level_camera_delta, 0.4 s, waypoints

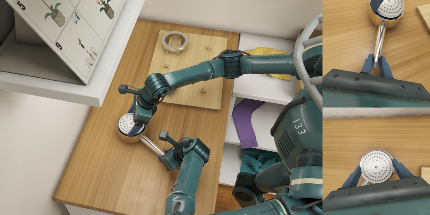R -104 1019 713, -43 90 -2, -4 0 100, 88. L 11 1056 602, -42 81 40, 69 0 73, 22. Base. Camera 1077, 0 80 61, 100 0 0

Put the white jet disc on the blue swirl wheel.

R500500500500500500515 L500500500500500500478 B500500500
